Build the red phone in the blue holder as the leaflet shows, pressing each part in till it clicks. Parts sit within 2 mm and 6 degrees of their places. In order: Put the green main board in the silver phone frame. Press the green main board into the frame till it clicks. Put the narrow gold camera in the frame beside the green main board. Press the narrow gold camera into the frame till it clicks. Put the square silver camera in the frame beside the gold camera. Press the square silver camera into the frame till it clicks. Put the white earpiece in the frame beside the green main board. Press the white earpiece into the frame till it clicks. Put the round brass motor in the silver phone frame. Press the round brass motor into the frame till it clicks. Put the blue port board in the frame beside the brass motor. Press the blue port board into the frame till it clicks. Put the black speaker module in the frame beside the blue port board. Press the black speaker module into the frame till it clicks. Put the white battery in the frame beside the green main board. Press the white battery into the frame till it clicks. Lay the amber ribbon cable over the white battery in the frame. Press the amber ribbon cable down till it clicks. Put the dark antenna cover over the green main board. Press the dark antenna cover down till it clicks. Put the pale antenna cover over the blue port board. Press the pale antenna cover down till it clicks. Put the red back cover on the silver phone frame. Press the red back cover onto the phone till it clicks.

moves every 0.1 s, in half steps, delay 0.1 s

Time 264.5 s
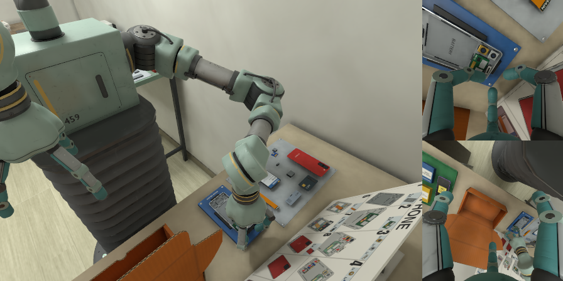C542 R433578314500600500575500566142t500418647i571541647m429541647e373489292 L519647323507599492598495520031t500526633i519489631m481489631e535588396

hold
hold
L499502502e495512497
L499506502
L497510501
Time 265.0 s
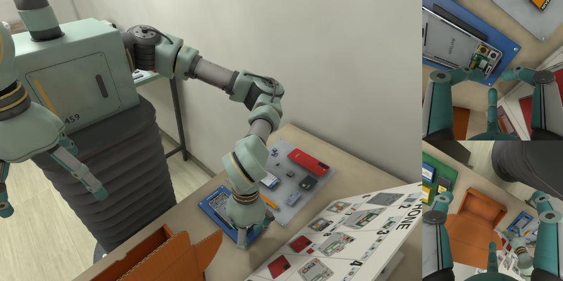C542 R433578314500600500575500566142t500418647i571541647m429541647e373489292 L519647323507599492598495520035t500525632i522487632m478487632e534588396

L497510501
L498508499
L501502498
L502498496
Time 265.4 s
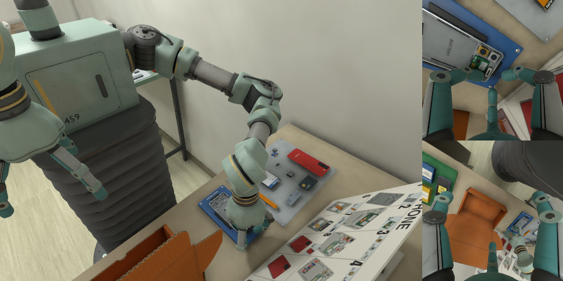C542 R433578314500600500575500566142t500418647i571541647m429541647e373489292 L519649323507599492598495520035t500525632i522487632m478487632e534590396

L502496496
L502498496
L500496500
L498486504
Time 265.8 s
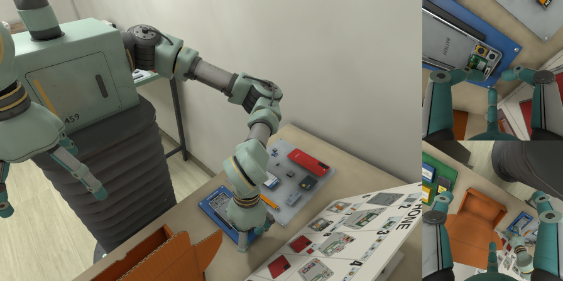C542 R433578314500600500575500566142t500418647i571541647m429541647e373489292 L519649323507599492598495520035t500525632i522487632m478487632e534590395

L494476506
L494476506
hold
hold
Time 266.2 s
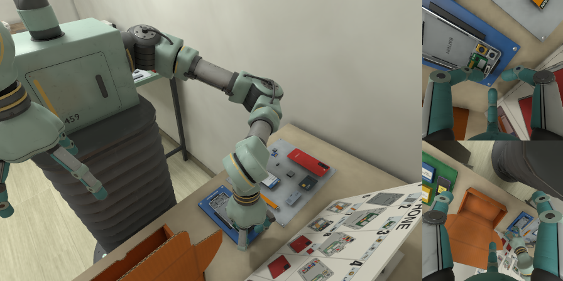C542 R433578314500600500575500566142t500418647i571541647m429541647e373489292 L519647323507599491598495520035t500525632i522487632m478487632e534589396

hold
hold
L499484502503500499500t500507501i508496502m493496502
L500472504504500500500t500511507i515492513m485491513
L501468514511500501500t500518514i516491514m484491514
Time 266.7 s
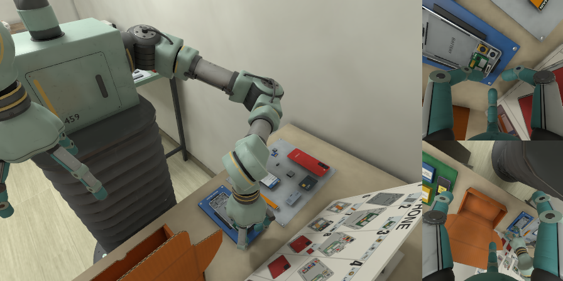C542 R433578314500600500575500566142t500418647i571541647m429541647e373489292 L519645323507599492598495520043t500529633i526485634m474485634e535587395

L503474529515500501500
L506484547521500503500
L509492559525500504500
L509496562525500504500
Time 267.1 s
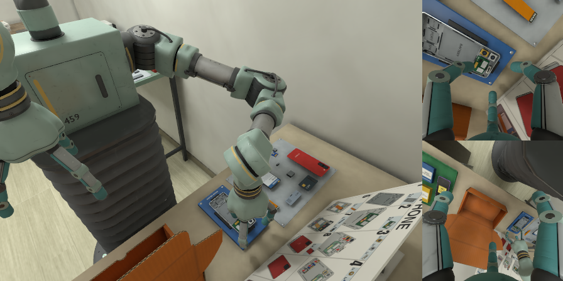C542 R433578314500600500575500566142t500418647i571541647m429541647e373489292 L520642328506600501598494520074t500545647i539477646m461477647e536583396

L511498556523500504500
L505498537
L503498520
hold
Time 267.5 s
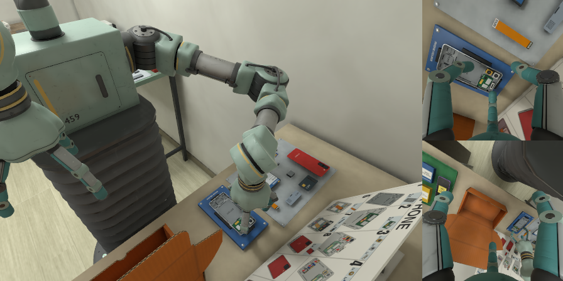C542 R433578314500600500575500566142t500418647i571541647m429541647e373489292 L521642336504599512598493519075t500545647i539477646m461477647e537580397

hold
hold
L498504487492500498500t500496496i496502497m504502497
L498510474485500499500t500491492i490506488m511506488
L496516461477500496500t500488488i489507487m511506487
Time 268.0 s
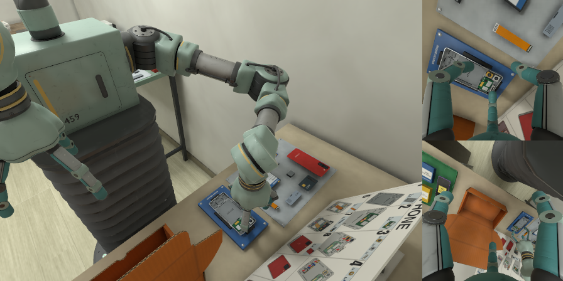C542 R433578314500600500575500566142t500418647i571541647m429541647e373489292 L522642336505599511598493519068t500542644i536479645m463479645e537581398

L499518456474500497500t500488490i491506490m509505490
L498518458473500495500t500492494i495503496m507504496
L498516462475500496500m503501499
L498510474t500497499i496502500m503502500
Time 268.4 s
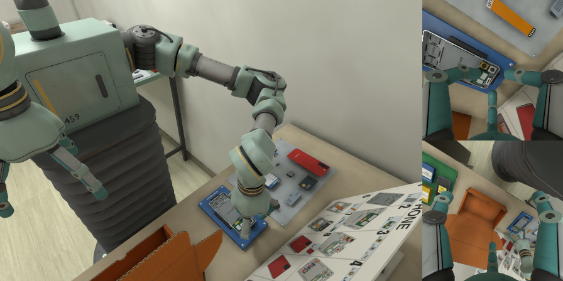C542 R433578314500600500575500566142t500418647i571541647m429541647e373489292 L522645330506600499598494520043t500529633i526485633m475485633e536585398

Lt500500502i495503498m505503498
Lt500493498i482510490m518511489
Lt500499499i499500500m501500500
Lt500500499m495497503
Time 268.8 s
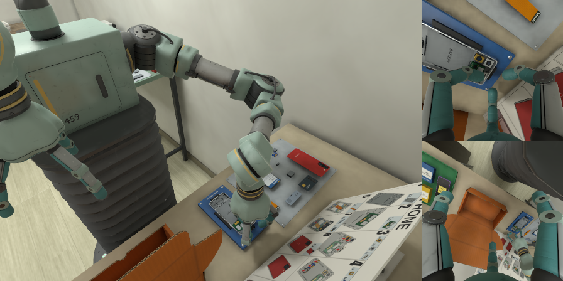C542 R433578314500600500575500566142t500418647i571541647m429541647e373489292 L522647326507599492598494520022t500524633i514492628m486492628e535588399

hold
L496500503i504498502
L497504501
L499510502
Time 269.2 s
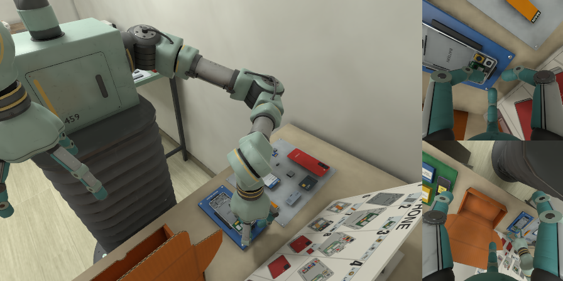C542 R433578314500600500575500566142t500418647i571541647m429541647e373489292 L521647326507599492598494520034t500526632i521488632m478487633e535588399

L499510502
L499510502
L498504499
L501500498
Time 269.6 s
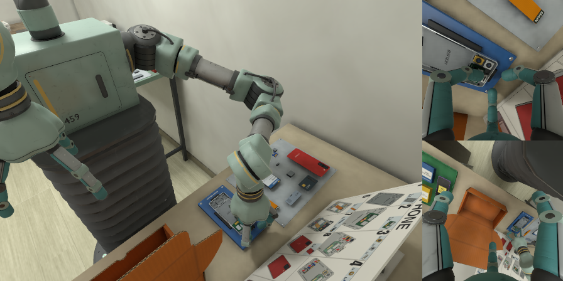C542 R433578314500600500575500566142t500418647i571541647m429541647e373489292 L522649326507599492598494520035t500526632i522487633m478487633e535589399

L502498496
L502498496
hold
L497492501
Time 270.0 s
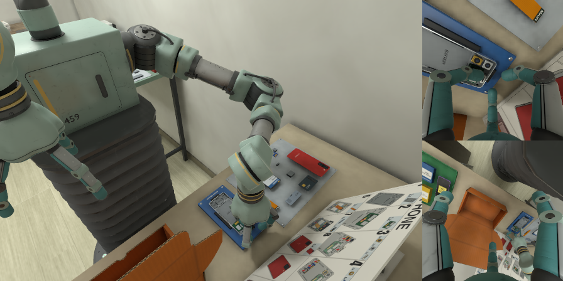C542 R433578314500600500575500566142t500418647i571541647m429541647e373489292 L522649325507599492598494520035t500526632i522488632m478487633e535589398

L495480504
L494476506
L495480504
L496488503
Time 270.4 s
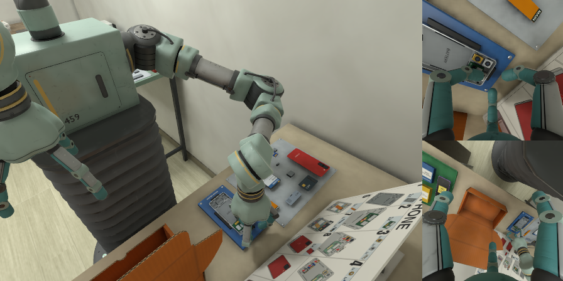C542 R433578314500600500575500566142t500418647i571541647m429541647e373489292 L522647326507599492598494520035t500526632i522487633m478487633e535588399

hold
L499496502
hold
L499496502t500504500i503498500m496498500
L499486502t500508504i511494507m489494507
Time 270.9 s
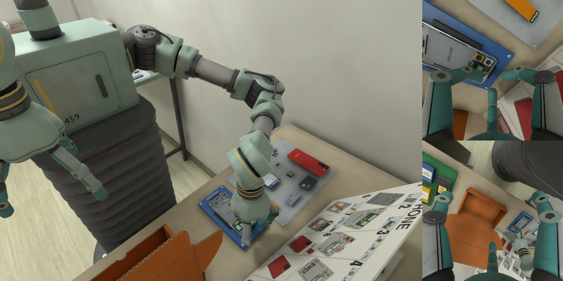C542 R433578314500600500575500566142t500418647i571541647m429541647e373489292 L522646326507599492598494520035t500526632i522487633m478487633e535588399

L498476504502500501500t500513511i516490514m484491514
L499470511508500502500t500514513
L497472521515500501500m493496506
L497482535521500503500
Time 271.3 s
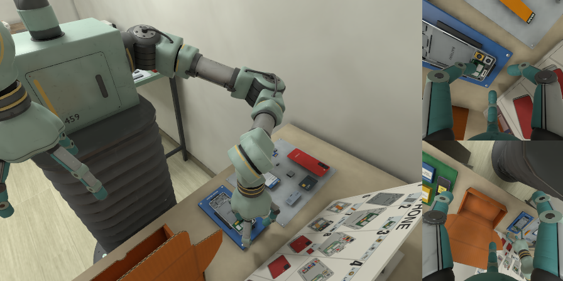C542 R433578314500600500575500566142t500418647i571541647m429541647e373489292 L522643327507600494598495520070t500541645i538478646m462478646e536585398

L496490545526498503500
L497496551527498505500t500502500
L496498548523498504500
L498498533517500502500
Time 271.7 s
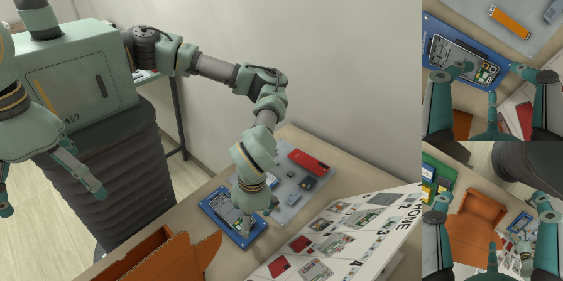C542 R433578314500600500575500566142t500418647i571541647m429541647e373489292 L521642334505600508598494520074t500544647i539477647m461478646e537581398

hold
hold
hold
hold
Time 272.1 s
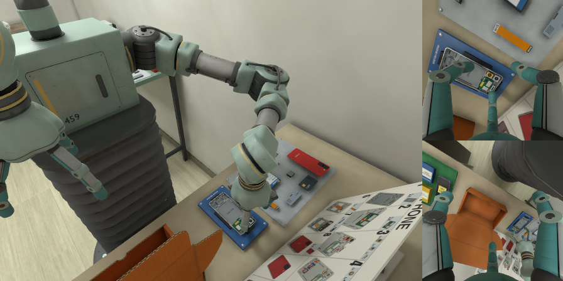C542 R433578314500600500575500566142t500418647i571541647m429541647e373489292 L521642337504599514598493519074t500545647i539477647m461478646e537580397

L499506502
L498514504
L498520504
L498522504
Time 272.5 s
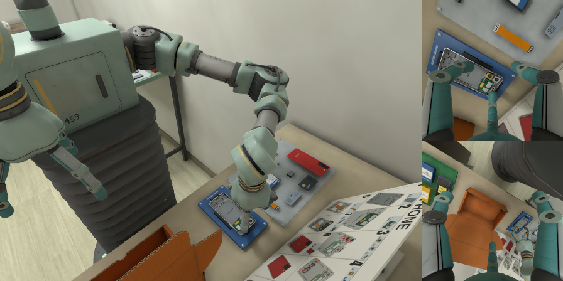C542 R433578314500600500575500566142t500418647i571541647m429541647e373489292 L521644338504599514598493519074t500545647i539477647m461478646e537581397

L500526504
L501532507
L501536510
L500538512m496499503
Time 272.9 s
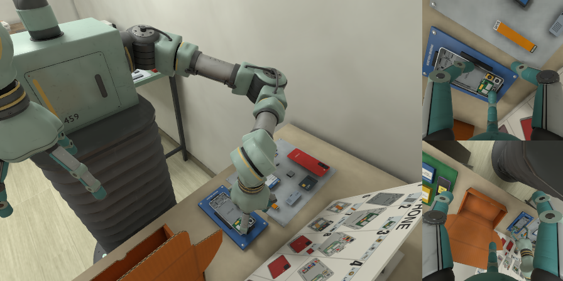C542 R432578314500600500575500566142t500418647i571541647m429541647e373489292 L521645337504599511598494519072t500545647i539477647m465479644e537583398

L502536513m495498504
L502532513m493497505
L502520513m493497506
L501506510m492496506
